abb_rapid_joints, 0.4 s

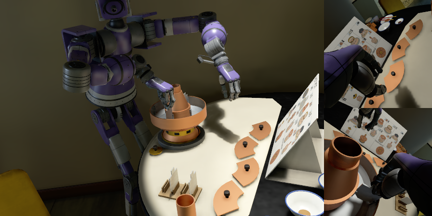R joints 103 40 -102 140 32 -81 89, 387 -40 214, 7 1 -100, 95 30 7, 0, tips 15 40 125, 24 52 126, 6 54 125, -10 43 55. L joints 112 50 -104 103 60 -49 50, 560 162 216, 0 0 -100, -96 29 0, 29, tips 15 -25 124, 24 -69 125, 6 -69 125, -10 -40 66. Torso joints 472. Base. Camera 1248 -812 712, -70 60 -40, 69 71 -14
T_ROB_R: MoveAbsJ [103.5,40.4,-102.3,139.6,31.7,-81.2,88.9], vmax, fine, tool0;
T_ROB_R: g_MoveTo 0.0;
T_ROB_R: Set_thumb [14.8,39.6,124.5];
T_ROB_R: Set_index [24.3,52.3,126.0];
T_ROB_R: Set_middle [6.1,53.5,125.5];
T_ROB_R: Set_ring [-9.9,43.1,55.3];
T_ROB_L: MoveAbsJ [112.1,50.1,-104.4,103.0,59.6,-48.7,49.6], vmax, fine, tool0;
T_ROB_L: g_MoveTo 28.7;
T_ROB_L: Set_thumb [14.9,-25.3,124.5];
T_ROB_L: Set_index [23.5,-68.9,125.0];
T_ROB_L: Set_middle [6.4,-68.9,125.0];
T_ROB_L: Set_ring [-9.9,-40.1,66.3];
Set_torso [472.4];
Set_base [0.0,0.0,0.0];

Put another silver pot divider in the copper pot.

T_ROB_R: MoveAbsJ [102.2,40.0,-104.9,138.4,28.1,-79.8,90.1], vmax, fine, tool0;
T_ROB_R: Set_thumb [14.8,42.6,123.5];
T_ROB_R: Set_index [24.3,50.3,125.0];
T_ROB_R: Set_middle [6.1,51.5,124.5];
T_ROB_R: Set_ring [-9.9,43.1,55.2];
T_ROB_L: MoveAbsJ [112.3,50.2,-104.4,103.1,59.6,-48.8,49.6], vmax, fine, tool0;
T_ROB_L: g_MoveTo 28.8;
T_ROB_L: Set_thumb [15.0,-25.0,124.5];
T_ROB_L: Set_index [23.4,-68.8,124.8];
T_ROB_L: Set_middle [6.4,-69.0,124.9];
T_ROB_L: Set_ring [-9.9,-40.1,66.7];
